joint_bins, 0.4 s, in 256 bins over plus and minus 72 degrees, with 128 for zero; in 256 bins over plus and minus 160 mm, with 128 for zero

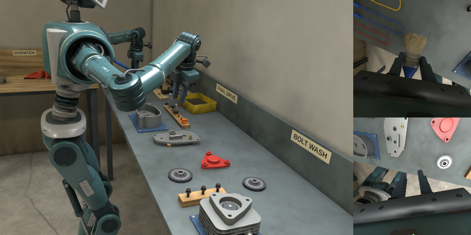R joints 55 78 -36 119 -75 104 22, 347 -323 253, -4 23 -97, 34 -91 -23, 28. L joints 48 73 -40 124 -104 115 49, 345 380 191, -4 26 -97, 10 -96 -26, 38. Torso joints 456. Base. Camera -41 -1336 606, 33 87 -37, 94 -34 5

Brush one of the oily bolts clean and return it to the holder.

117 139 122 117 113 118 122 64 161 106 89 105 120 112 65 64 129 128 128 128
